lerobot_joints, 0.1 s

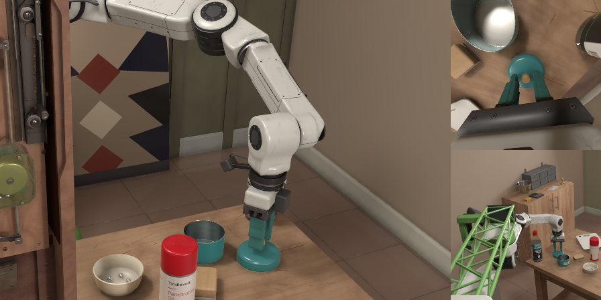R joints -4 92 120 48 -113 -70 -39, 925 -232 49, 0 0 -100, 0 100 0, 31. Torso joints 284. Camera 1291 -1324 822, -34 82 -45, 91 42 7
{"j1.pos": -3.7, "j2.pos": 92.4, "j3.pos": 120.5, "j4.pos": 48.0, "j5.pos": -113.4, "j6.pos": -69.7, "j7.pos": -39.4, "grip.pos": 33, "t1.pos": 283.6}

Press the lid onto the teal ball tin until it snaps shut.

{"j1.pos": -3.5, "j2.pos": 91.7, "j3.pos": 120.5, "j4.pos": 47.6, "j5.pos": -112.9, "j6.pos": -69.2, "j7.pos": -39.4, "grip.pos": 33, "t1.pos": 283.7}
